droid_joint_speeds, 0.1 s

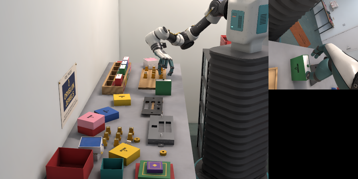R joints 4 46 118 91 -87 -80, 375 -247 127, 25 18 -95, -23 97 12, 53, tips 15 14 125, 23 83 126, 6 83 125, -10 40 65, -21 40 58. Torso joints 387. Base. Camera 1672 1266 738, -55 -77 -34, -81 58 0

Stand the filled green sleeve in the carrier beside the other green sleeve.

[0.01, -0.23, 0.23, -0.71, -0.05, 1.34, 0.40, 0.000, 0.000, 0.000, 0.000, 0.000, 0.000, 0.000, 0.000, 0.000, 0.000, 0.000, 0.000, 0.000, 0.000, 0.000, 0.000, 0.000, 0.000, 0.00]
